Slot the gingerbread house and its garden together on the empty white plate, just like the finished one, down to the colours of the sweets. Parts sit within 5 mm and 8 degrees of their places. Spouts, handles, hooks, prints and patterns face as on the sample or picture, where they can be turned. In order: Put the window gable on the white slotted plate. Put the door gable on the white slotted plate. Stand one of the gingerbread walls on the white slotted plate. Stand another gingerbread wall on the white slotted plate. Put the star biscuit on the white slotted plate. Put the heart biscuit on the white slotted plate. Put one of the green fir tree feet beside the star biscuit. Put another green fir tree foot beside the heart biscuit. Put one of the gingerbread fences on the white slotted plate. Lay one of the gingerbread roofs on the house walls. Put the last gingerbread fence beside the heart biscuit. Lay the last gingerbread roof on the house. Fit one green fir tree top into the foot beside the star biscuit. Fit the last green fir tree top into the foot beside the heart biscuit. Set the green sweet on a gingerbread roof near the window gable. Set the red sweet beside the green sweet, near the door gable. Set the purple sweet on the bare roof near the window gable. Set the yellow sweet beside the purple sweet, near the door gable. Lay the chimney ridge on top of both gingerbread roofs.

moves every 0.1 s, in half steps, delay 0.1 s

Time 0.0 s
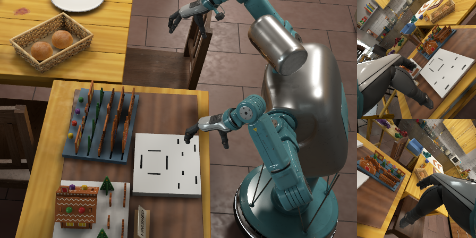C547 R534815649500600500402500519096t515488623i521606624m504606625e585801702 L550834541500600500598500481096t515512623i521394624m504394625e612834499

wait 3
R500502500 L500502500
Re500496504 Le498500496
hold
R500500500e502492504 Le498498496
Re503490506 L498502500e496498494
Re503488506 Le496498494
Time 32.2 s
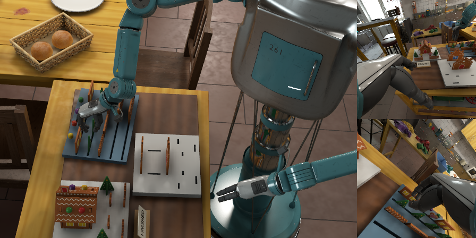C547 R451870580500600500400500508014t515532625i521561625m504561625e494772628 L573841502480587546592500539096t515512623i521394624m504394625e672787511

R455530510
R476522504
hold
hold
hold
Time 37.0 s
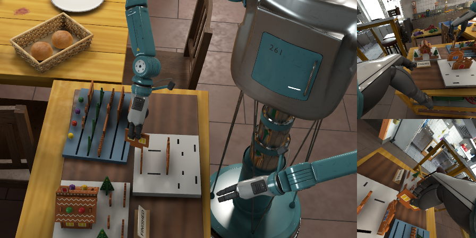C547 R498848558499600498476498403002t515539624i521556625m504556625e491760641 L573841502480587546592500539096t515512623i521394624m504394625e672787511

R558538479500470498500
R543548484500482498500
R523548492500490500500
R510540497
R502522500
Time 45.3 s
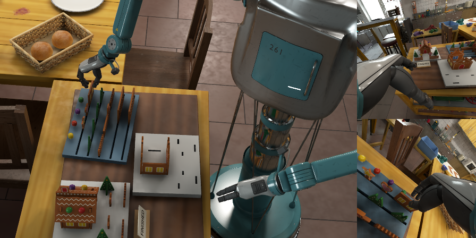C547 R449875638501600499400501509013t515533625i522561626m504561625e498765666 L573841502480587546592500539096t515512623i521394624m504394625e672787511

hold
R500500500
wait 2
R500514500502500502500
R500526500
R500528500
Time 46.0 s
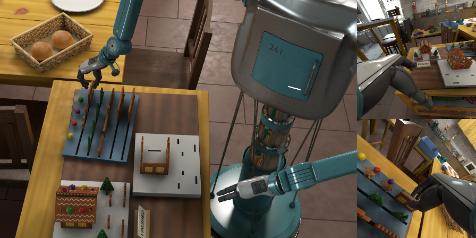C547 R449877638500600500400500508013t515533625i522561626m504561625e497766666 L573841502480587546592500539096t515512623i521394624m504394625e672787511

R500524500
R502516500
hold
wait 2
Rt500506500i499494500m500494500
hold
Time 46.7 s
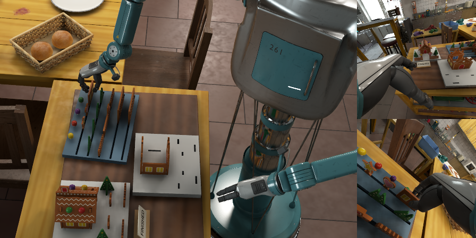C547 R449881638500600500400499508013t515533625i522561626m504561625e497770663 L573841502480587546592500539096t515512623i521394624m504394625e672787511

Rt500506500i500493500m500494500
Rt500506500i500494500m500494500
Rt501503499i500497499m501499499
Rt501507497i499495497m501498498
R500492500t501511496i499493497m501498498
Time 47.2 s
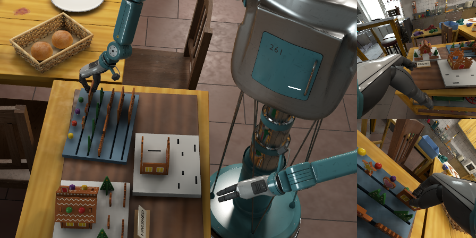C547 R449881638499600500400499508003t515537626i521554627m504555626e497770663 L573841502480587546592500539096t515512623i521394624m504394625e672787511

R500476500t501512496i499493497m500497499
R501456494
R507438487500498500500m500496498
R516432477500488500500
R525432464500476500500
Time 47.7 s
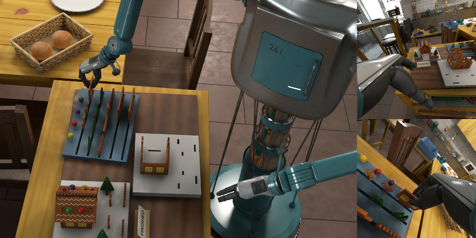C547 R450872637499600501400499508002t515538625i520554626m504555626e498763668 L573841502480587546592500539096t515512623i521394624m504394625e672787511

R536442455500466500500
R542456450500458500500
R546470448500454500500
R550478448500452500500
R552486449498452500500
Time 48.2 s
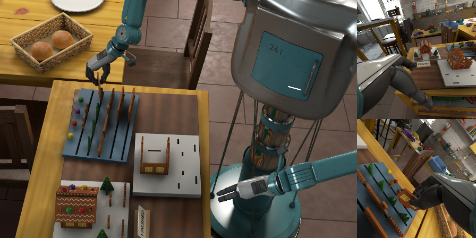C547 R459858625499600501403499476001t515538625i520554626m504555625e501755675 L573841502480587546592500539096t515512623i521394624m504394625e672787511

R554492449498452500500
R556498449500452498500
R556502451500452498500
R556504451498452500500
R558506451498452500500
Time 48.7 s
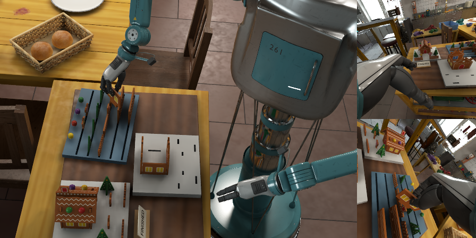C547 R474856612499600500423499436001t515538625i520554626m504555625e501754676 L573841502480587546592500539096t515512623i521394624m504394625e672787511

R556508451500452500500
R556508451500452500500
R556508453500452500500
R556508453498452500500
R558508451498452500500
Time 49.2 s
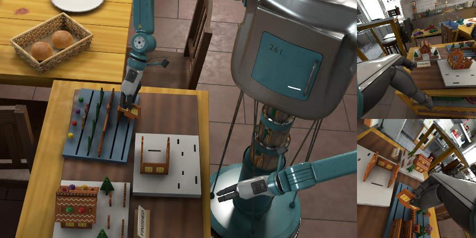C547 R489858598498600499460498408001t515538625i520554626m504555625e499758672 L573841502480587546592500539096t515512623i521394624m504394625e672787511

R560508447500454500500
R559506443500460500500
R561504443500468500500e486522451
R554504451500480500500
R537506463
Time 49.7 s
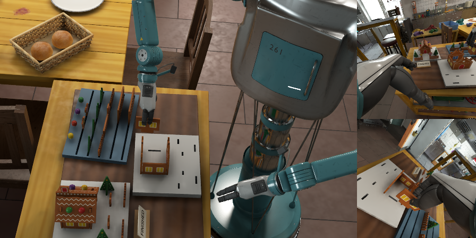C547 R506860584499600498497498400001t515538625i520554626m504555625e496765662 L573841502480587546592500539096t515512623i521394624m504394625e672787511

R522508478500498500500
hold
hold
hold
hold
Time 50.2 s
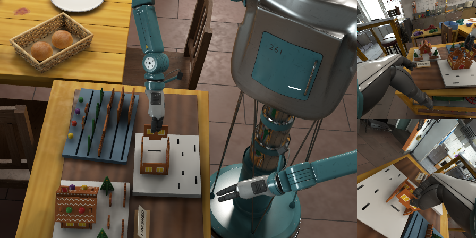C547 R511861578499600498501498400001t515538625i520554626m504555625e495768657 L573841502480587546592500539096t515512623i521394624m504394625e672787511

hold
R500508500502500498500
R500518500504500498500
R500524498
R500526500502498500500
R500532500
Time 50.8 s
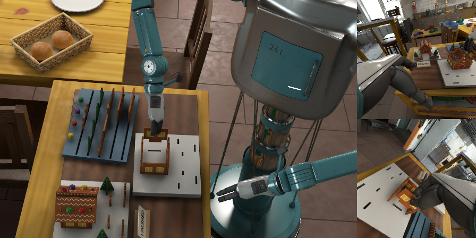C547 R511865578500600499501499400001t515538625i520554626m504555625e495769655 L573841502480587546592500539096t515512623i521394624m504394625e672787511

R500540502
R500542500
R500536500
R502520500
R500506500
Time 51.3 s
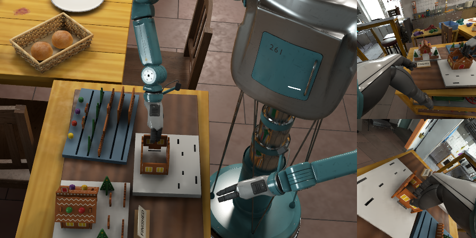C547 R511875578500600500502500400001t515538625i520554626m504555625e496776652 L573841502480587546592500539096t515512623i521394624m504394625e672787511

Rt502511496i500493497m500497499
hold
hold
R500502500500502502500
R500506500498504502500
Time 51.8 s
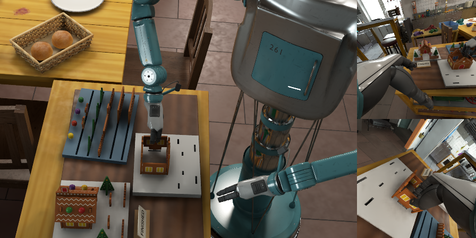C547 R511875578500600500502500400001t515539624i521555625m504555626e496776652 L573841502480587546592500539096t515512623i521394624m504394625e672787511

R502508500
R500508500
R498510498
R500512500
hold
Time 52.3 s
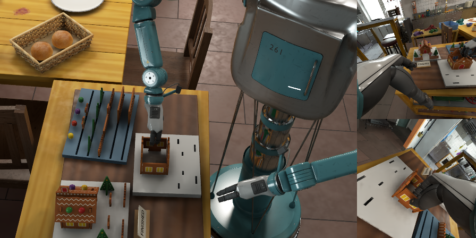C547 R511878578499600499500499400001t515539624i521555625m504555626e497778652 L573841502480587546592500539096t515512623i521394624m504394625e672787511

hold
hold
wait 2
R500506502
R500510502498498502500
R500512502
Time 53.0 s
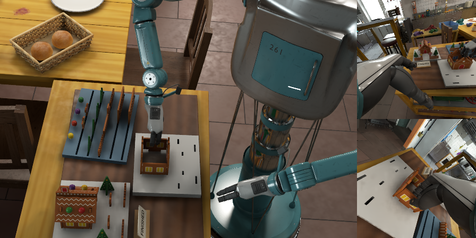C547 R511879578499600499501499400001t515539624i521555625m504555626e497779652 L573841502480587546592500539096t515512623i521394624m504394625e672787511

R500512500
R500508500
hold
hold
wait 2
Rt501505498i500496499m500498499
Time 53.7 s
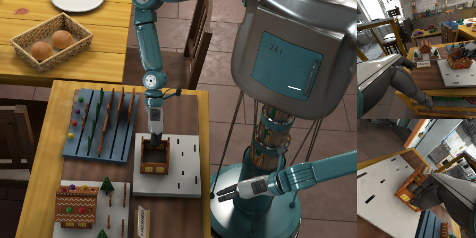C547 R511881578498600498501498400001t515539624i521555625m504555626e498781652 L573841502480587546592500539096t515512623i521394624m504394625e672787511

Rt499500500i500499500m500499500
Rt500499500i500501500m500501500
Rt500499500i500502500m500502500
Rt500499500i500503500m500503500
Rt500498500i500503500m500503500
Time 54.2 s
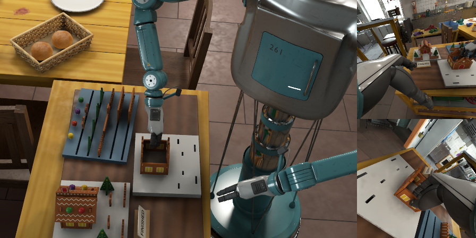C547 R511881578498600498501498400005t515536624i521557626m504557626e498781652 L573841502480587546592500539096t515512623i521394624m504394625e672787511

Rt500497500i500504500m500504500
hold
Rt500498500
hold
R500490500
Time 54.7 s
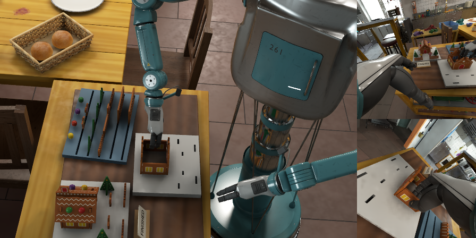C547 R511881578498600498501498400013t515533624i521561626m504561626e498781652 L573841502480587546592500539096t515512623i521394624m504394625e672787511

R500474500
R496454500500502500500
R490438503500504500500
R477436510500514500500
R459444518500526498500
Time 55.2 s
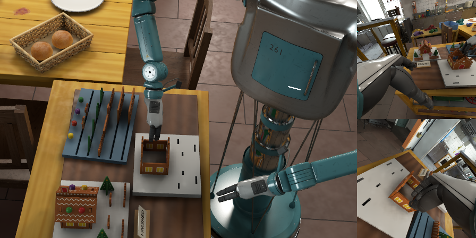C547 R509870579498600498499498400013t515533624i521561626m504561626e496775655 L573841502480587546592500539096t515512623i521394624m504394625e672787511

R446458523500538498500
R440476525500548500500
R440492525500552500500
R438500525500552500500
R438504525500552498500
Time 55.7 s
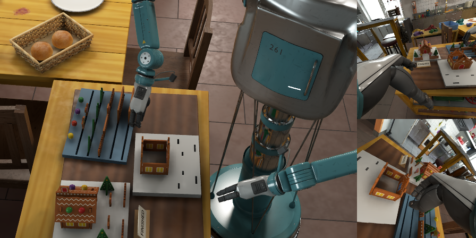C547 R495862585498600499459498409013t515533624i521561626m504561626e497768663 L573841502480587546592500539096t515512623i521394624m504394625e672787512

R438508525500552498500
R438510525500552500500
R440514523500552500500e497506488
R440514521500554500500
R438514521500554500500
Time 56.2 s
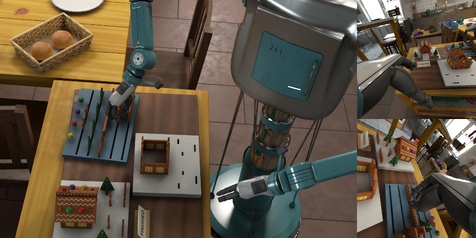C547 R478865592499600499421499439013t515533624i521561626m504561626e497768663 L573841502480587546592500539096t515512623i521394624m504394625e672787511

R438514523502552500500
R440514521502552500500
R437516519500552500500
R435518520500552500500
R433520520500546500500
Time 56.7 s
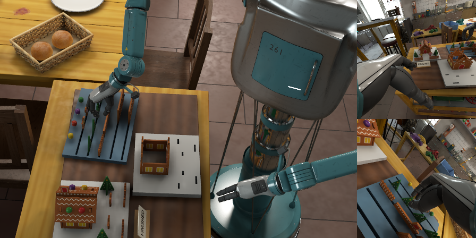C547 R461869598500600500401500484013t515533624i521561626m504561626e496773657 L573841502480587546592500539096t515512623i521394624m504394625e672787511

R429524520500536500500
R437528517500524500500
R459530512500512500500
R480524506e500512478
Re499504488
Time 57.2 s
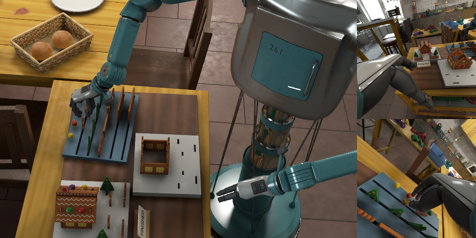C547 R446877602501600500400501509013t515533624i521561626m504561626e497780649 L573841502480587546592500539096t515512623i521394624m504394625e672787511

R498502498500500502500
hold
hold
hold
R500516502
R500532502502502500500
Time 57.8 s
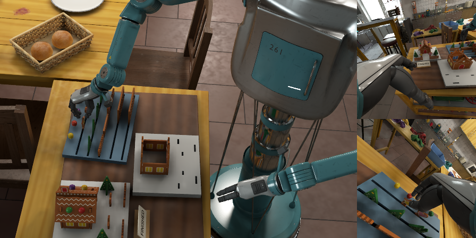C547 R446877602500600500400500509013t515533624i521561626m504561626e497780648 L573841502480587546592500539096t515512623i521394624m504394625e672787512

R500536500
R500530498
R500518500
hold
hold
